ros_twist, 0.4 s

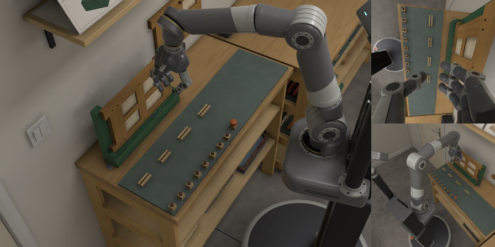R 590 9 342, 10 -3 -99, 96 -27 10, 29, tips 0 -27 176, 30 25 178, 0 25 178, -30 25 178. Base. Camera 113 1133 1505, 24 -62 -75, -95 -31 -5

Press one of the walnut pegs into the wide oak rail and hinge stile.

twist: {linear: {x: 0.000, y: -0.001, z: 0.001}, angular: {x: 0.00, y: 0.00, z: 0.00}}
gripper: {position: 0.033}
thumb: {thumb_x: 0.000, thumb_y: -0.012, thumb_z: 0.004}
index: {index_x: 0.000, index_y: 0.017, index_z: 0.004}
middle: {middle_x: 0.000, middle_y: 0.012, middle_z: 0.004}
ring: {ring_x: 0.000, ring_y: 0.017, ring_z: 0.004}
cmd_vel: {linear: {x: 0.000, y: 0.000}, angular: {z: 0.000}}
